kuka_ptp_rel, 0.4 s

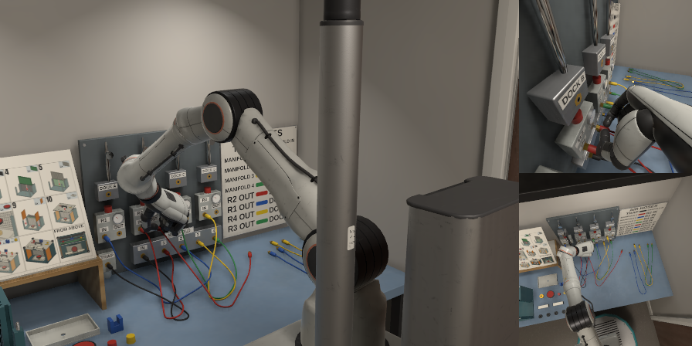R joints -6 46 76 144 -58 -19, 847 -55 132, 52 4 -85, -10 -99 -11, 0, tips 24 52 154, 26 78 157, 9 64 89, -15 62 79, -32 60 72. Torso joints 579. Base. Camera -507 652 689, 75 -61 -25, -63 -77 -1

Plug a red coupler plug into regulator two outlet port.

PTP_REL {A1 0.10, A2 0.97, A3 -1.77, A4 0.82, A5 -0.67, A6 -0.83}
